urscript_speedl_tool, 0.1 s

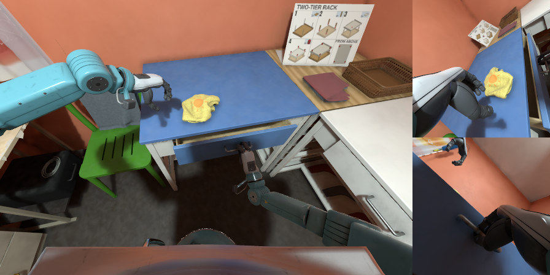R 151 590 366, -21 33 92, -7 -94 33, 0, tips 13 40 122, 22 49 124, 3 48 125. L -154 357 400, 10 98 14, -59 18 -79, 38, tips 14 -20 124, 21 -73 125, 4 -73 125. Base. Head 0 55. Camera 1290, 0 82 57, 100 0 0

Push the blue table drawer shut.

speedl(in_tool([0.000, 0.014, 0.050, 0.00, 0.00, 0.00]), a=5) # right
rq_move(253) # right
set_thumb([0.019, 0.112, -0.069]) # right
set_index([-0.011, -0.082, -0.050]) # right
set_middle([0.000, -0.042, -0.027]) # right
speedl(in_tool([0.000, 0.000, 0.000, 0.00, 0.00, 0.00]), a=5) # left
rq_move(152) # left
set_thumb([0.000, 0.000, 0.000]) # left
set_index([0.000, 0.000, 0.000]) # left
set_middle([0.000, 0.000, 0.000]) # left
set_base([0.000, 0.000, 0.00])
set_head([0.00, 0.00])
